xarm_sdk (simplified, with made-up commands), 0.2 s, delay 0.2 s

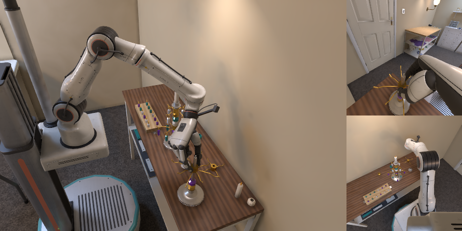R 500 -390 203, 18 -43 -88, -92 -40 1, 11, tips 22 44 176, 23 88 178, 9 64 89, -15 61 79, -31 60 72. Base. Camera 170 -952 945, 30 74 -60, 93 -36 3
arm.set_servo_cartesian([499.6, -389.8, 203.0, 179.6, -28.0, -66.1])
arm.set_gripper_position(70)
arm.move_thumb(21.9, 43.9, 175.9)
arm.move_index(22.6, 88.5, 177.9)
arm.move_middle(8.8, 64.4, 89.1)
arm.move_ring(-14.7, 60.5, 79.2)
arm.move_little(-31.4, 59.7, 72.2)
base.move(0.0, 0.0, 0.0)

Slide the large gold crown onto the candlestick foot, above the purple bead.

arm.set_servo_cartesian([499.7, -389.4, 146.1, 179.8, -27.9, -66.1])
arm.set_gripper_position(0)
arm.move_thumb(24.1, 66.8, 168.6)
arm.move_index(25.8, 65.7, 170.4)
arm.move_middle(9.1, 63.9, 89.4)
arm.move_ring(-14.6, 60.6, 78.8)
arm.move_little(-30.8, 59.6, 72.4)
base.move(-0.1, 0.0, 0.0)
